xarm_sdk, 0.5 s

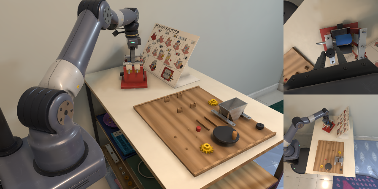R 612 338 1005, -1 1 -100, 53 85 0, 35. Base. Camera -42 -532 1423, 54 67 -51, 76 -65 -3
arm.set_servo_cartesian([611.9, 338.0, 1005.2, 179.9, -0.6, 147.8])
arm.set_gripper_position(272)
base.move(0.0, 0.0, 0.0)

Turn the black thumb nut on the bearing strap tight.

arm.set_servo_cartesian([611.3, 338.3, 1004.9, 180.2, -0.3, 161.4])
arm.set_gripper_position(1)
base.move(0.0, 0.2, 0.0)
